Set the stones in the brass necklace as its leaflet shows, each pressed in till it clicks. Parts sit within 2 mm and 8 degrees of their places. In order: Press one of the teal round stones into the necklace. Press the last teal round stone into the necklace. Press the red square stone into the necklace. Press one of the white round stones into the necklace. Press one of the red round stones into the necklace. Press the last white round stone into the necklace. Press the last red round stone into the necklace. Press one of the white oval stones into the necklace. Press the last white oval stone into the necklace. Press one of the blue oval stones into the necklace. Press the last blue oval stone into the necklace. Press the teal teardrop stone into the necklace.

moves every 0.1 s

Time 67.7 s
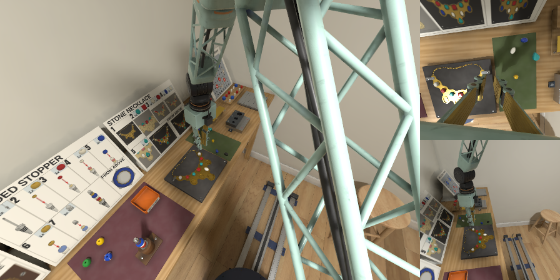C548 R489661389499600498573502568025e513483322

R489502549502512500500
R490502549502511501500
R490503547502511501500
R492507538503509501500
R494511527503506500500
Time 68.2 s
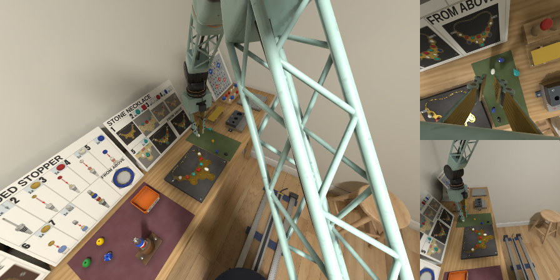C549 R484663412499600498585502553025e511496333

R497508513503503500500
R499504505
hold
hold
R500511499
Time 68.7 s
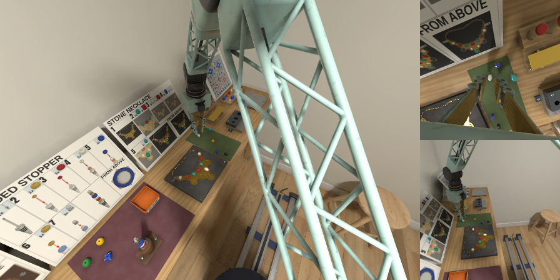C549 R483665416499600500586501550025e510498335

R500520500
R500522500
R500514500
hold
R500502500
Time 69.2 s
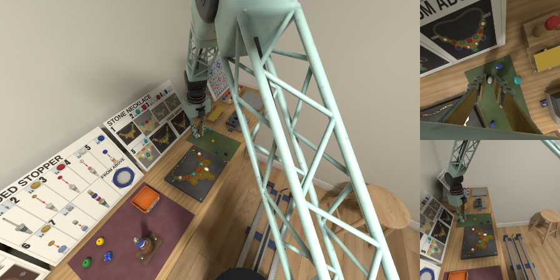C549 R483673416499600500586501550025e509502338

hold
R500500500500500500475
hold
hold
hold
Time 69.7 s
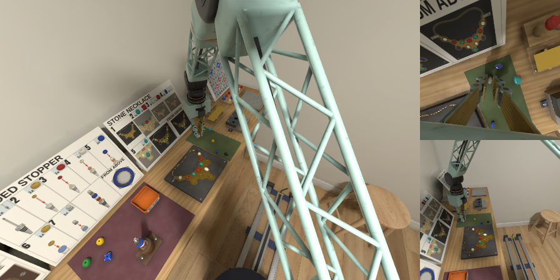C549 R483673416499600500586501550014e509502338

hold
hold
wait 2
R500487500
R500475498
R501471487500498500500
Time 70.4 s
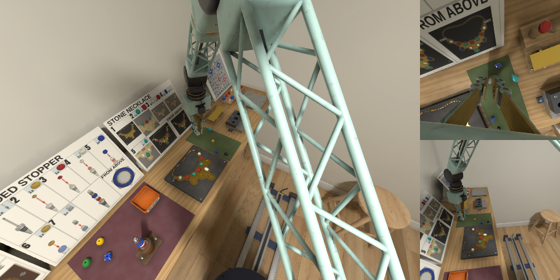C549 R483667416499600501586501550013e510499336

R503480474499495500500
R504488459499491500500
R505492448499489500500
R505497444499489499500
R506499443498489499500
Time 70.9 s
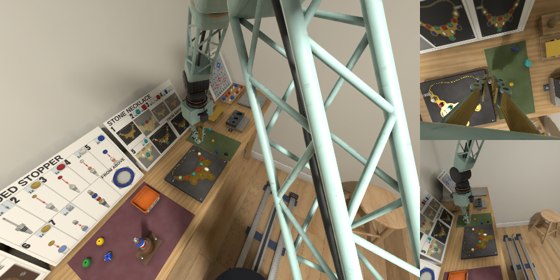C548 R485661392498600503577499564013e511484323

R506500443497488499500
R506500443497488500500
R505500443497488500500
R506500444497489499500
R506501444497489499500
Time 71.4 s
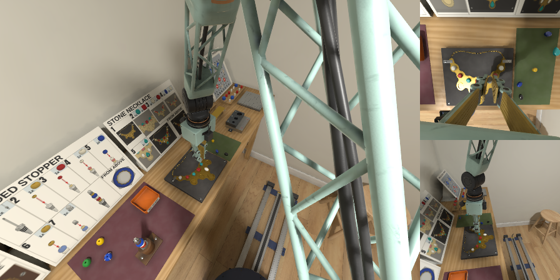C549 R488661362498600502561500579013e511473310

R505503445497489499500
R504507456498491500500
R503510469498494500500
R502508485
R501503495498499500500
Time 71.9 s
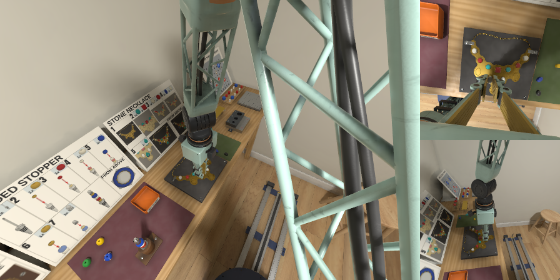C549 R490664345498600501552500586013e509470305

hold
hold
hold
hold
R500506500
R500510500
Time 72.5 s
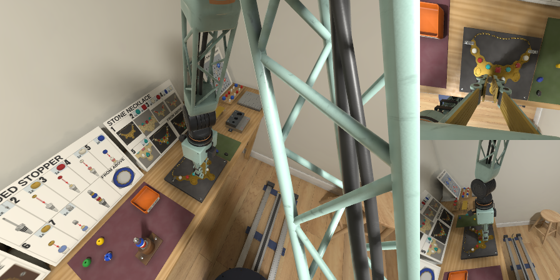C548 R490665346498600500552501586013e509470306

R499511500
R499507500
R500505500
R500505500
R500507500
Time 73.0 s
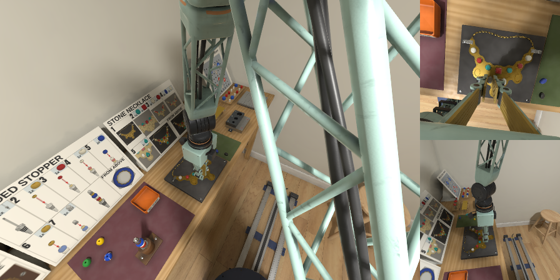C548 R490668346498600500551501586013e508473308

R500508500
R500508500
hold
hold
R500504500
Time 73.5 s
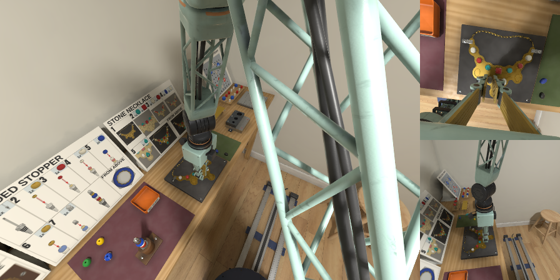C548 R490669346498600500551501586013e507473309

R500501500499500500510
R500500500500500500506
R500500500500500500500
hold
hold
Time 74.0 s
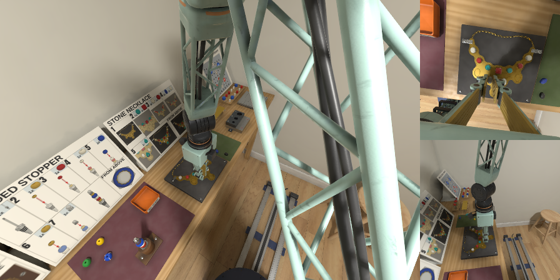C549 R490668345499600500552501586013e508473308

hold
hold
hold
R500498500
R500492500
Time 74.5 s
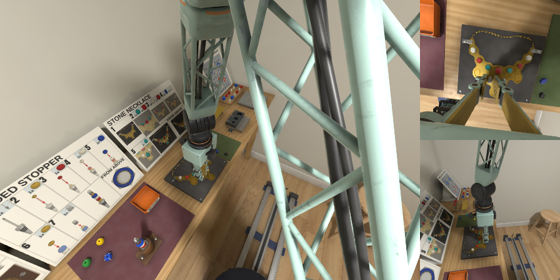C549 R490668345499600500552501586020e508473308

R499486502500499500505
R498484513500494500500
R497488526500488500500
R497493541499482500500
R496497552500477500500
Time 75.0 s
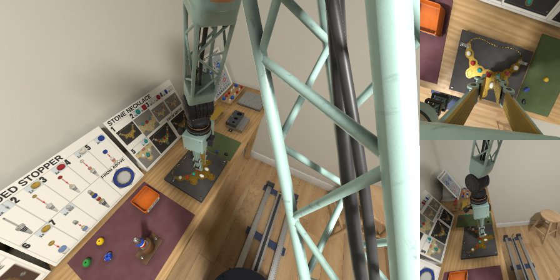C548 R489662358499600499533502594025e510471308

R495499557500475500500
R494500557501475500500
R494500558502475500500
R495501558502475500500
R495501558502474500500
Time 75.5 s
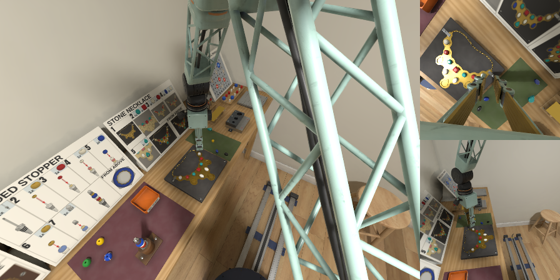C548 R486661388500600497488503599025e511482321

R495501557502474500500
R495501557503475501500
R495501557503475501500
R495502558503475501500
R494504556503476500500
